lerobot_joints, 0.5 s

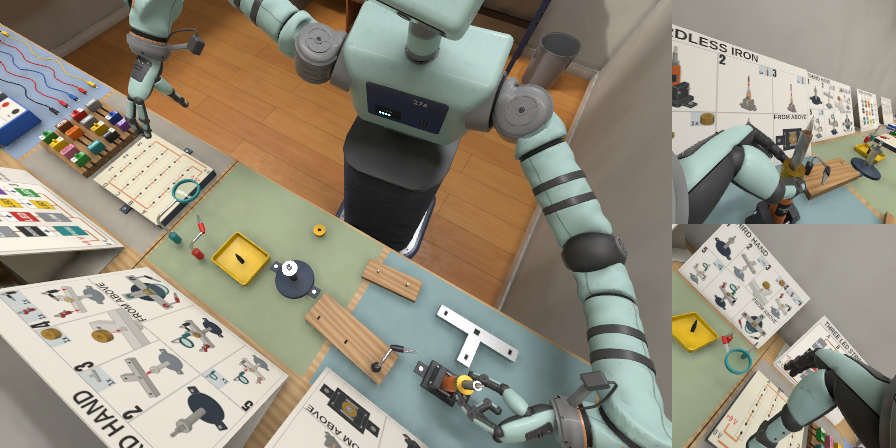R joints 92 127 -52 121 -104 85 -166, 443 -418 239, 0 0 -100, 98 -21 0, 81, tips 13 -10 103, 18 89 104, 3 90 105. L joints 68 59 -18 55 149 -96 31, 651 289 130, -32 -81 -50, -93 36 0, 14, tips 15 -21 105, 12 -58 105, 6 -37 53. Torso joints 118. Base. Camera 719 95 694, -40 -20 -90, -42 91 -2
{"right_j1.pos": 92.4, "right_j2.pos": 126.6, "right_j3.pos": -52.1, "right_j4.pos": 121.3, "right_j5.pos": -104.3, "right_j6.pos": 84.9, "right_j7.pos": -165.9, "right_grip.pos": 100, "right_thumb_x.pos": 12.6, "right_thumb_y.pos": -10.3, "right_thumb_z.pos": 103.3, "right_index_x.pos": 17.8, "right_index_y.pos": 89.0, "right_index_z.pos": 104.3, "right_middle_x.pos": 3.4, "right_middle_y.pos": 89.6, "right_middle_z.pos": 105.3, "left_j1.pos": 68.3, "left_j2.pos": 58.7, "left_j3.pos": -18.0, "left_j4.pos": 55.5, "left_j5.pos": 149.2, "left_j6.pos": -95.9, "left_j7.pos": 31.1, "left_grip.pos": 18, "left_thumb_x.pos": 14.8, "left_thumb_y.pos": -20.6, "left_thumb_z.pos": 104.6, "left_index_x.pos": 12.2, "left_index_y.pos": -57.5, "left_index_z.pos": 105.0, "left_middle_x.pos": 5.8, "left_middle_y.pos": -37.3, "left_middle_z.pos": 53.3, "t1.pos": 118.0, "forward.pos": 0.0, "left.pos": 0.0, "turn_left.pos": 0.0}

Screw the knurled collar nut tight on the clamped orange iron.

{"right_j1.pos": 92.3, "right_j2.pos": 126.4, "right_j3.pos": -52.1, "right_j4.pos": 121.2, "right_j5.pos": -104.4, "right_j6.pos": 84.9, "right_j7.pos": -165.8, "right_grip.pos": 100, "right_thumb_x.pos": 12.6, "right_thumb_y.pos": -10.3, "right_thumb_z.pos": 103.3, "right_index_x.pos": 17.8, "right_index_y.pos": 89.0, "right_index_z.pos": 104.3, "right_middle_x.pos": 3.4, "right_middle_y.pos": 89.6, "right_middle_z.pos": 105.3, "left_j1.pos": 68.2, "left_j2.pos": 58.6, "left_j3.pos": -18.1, "left_j4.pos": 55.7, "left_j5.pos": 149.0, "left_j6.pos": -95.7, "left_j7.pos": 31.2, "left_grip.pos": 31, "left_thumb_x.pos": 13.5, "left_thumb_y.pos": -14.5, "left_thumb_z.pos": 104.6, "left_index_x.pos": 13.3, "left_index_y.pos": -65.4, "left_index_z.pos": 105.3, "left_middle_x.pos": 5.8, "left_middle_y.pos": -36.2, "left_middle_z.pos": 59.5, "t1.pos": 118.0, "forward.pos": -0.1, "left.pos": -0.2, "turn_left.pos": 0.0}
